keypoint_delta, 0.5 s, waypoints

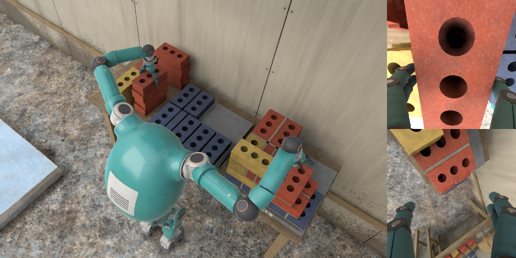R 500 1237 698, 36 93 5, 83 -35 44, 126, tips 0 -75 146, 12 74 147, -12 74 147. L -229 1470 1479, -5 100 4, 74 7 -67, 121, tips 0 70 145, 12 -68 147, -12 -68 147. Base. Camera 1704, 3 80 59, 100 -4 0

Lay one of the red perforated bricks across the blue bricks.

R500500500 L500504500492499508509500492t500494500i500506500m500506500 B500500500
